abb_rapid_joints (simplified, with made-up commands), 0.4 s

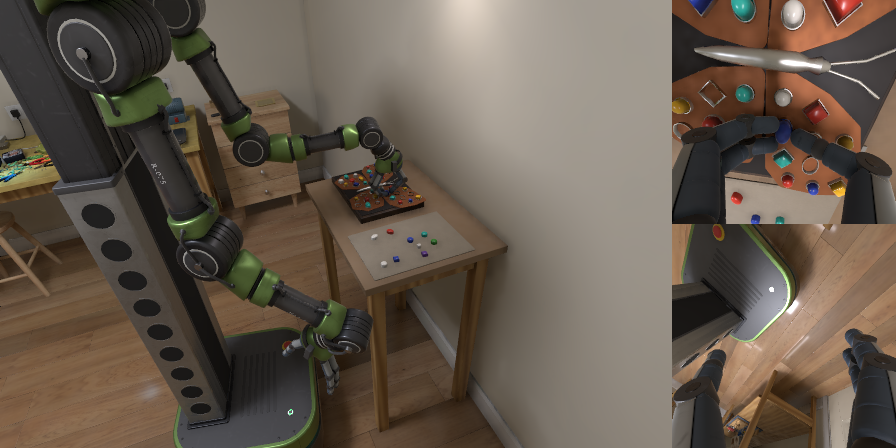R joints 17 0 57 15 -112 24, 257 -248 631, -29 8 -95, 73 -63 -28, 126, tips 0 -75 146, 12 74 147, -12 74 147. L joints 1 9 85 -8 -59 -166, 575 237 809, -7 -2 -100, 97 22 -7, 11, tips 0 15 129, 12 -13 130, -12 -12 130. Torso joints 675. Base. Camera 329 -868 1505, 5 81 -58, 99 -12 -9
T_ROB_R: MoveAbsJ [17.1,0.1,57.1,15.2,-111.7,23.7], v10, fine, tool0;
T_ROB_R: g_MoveTo 126.1;
T_ROB_R: Set_thumb [0.0,-74.8,145.6];
T_ROB_R: Set_index [11.5,73.6,146.7];
T_ROB_R: Set_middle [-11.5,73.6,146.7];
T_ROB_L: MoveAbsJ [0.6,9.0,84.9,-8.3,-58.6,-165.7], v10, fine, tool0;
T_ROB_L: g_MoveTo 10.7;
T_ROB_L: Set_thumb [0.0,15.0,128.9];
T_ROB_L: Set_index [11.5,-13.1,130.4];
T_ROB_L: Set_middle [-11.5,-12.5,130.3];
Set_torso [674.9];
Set_base [0.0,0.0,0.0];

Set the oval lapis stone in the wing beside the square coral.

T_ROB_L: MoveAbsJ [0.6,9.0,84.8,-8.3,-58.5,-165.7], v10, fine, tool0;
T_ROB_L: g_MoveTo 16.7;
T_ROB_L: Set_thumb [0.0,18.1,128.9];
T_ROB_L: Set_index [11.5,-16.6,130.3];
T_ROB_L: Set_middle [-11.5,-15.8,130.5];
Set_base [0.0,-0.1,0.0];
